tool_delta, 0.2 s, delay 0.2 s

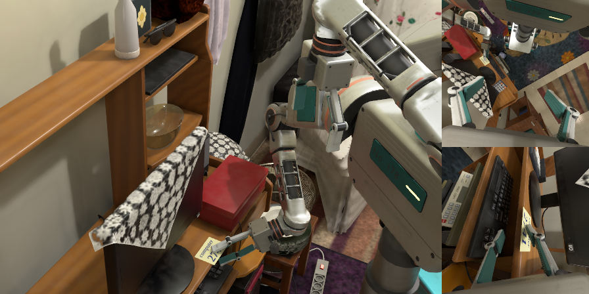R 71 1326 1236, -88 41 -22, -40 -91 -10, 57. L 224 629 940, 0 100 0, 32 0 -95, 144. Camera 1307, 3 59 81, 100 -5 0

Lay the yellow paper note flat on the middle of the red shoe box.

R513503484501500500499 L500500500
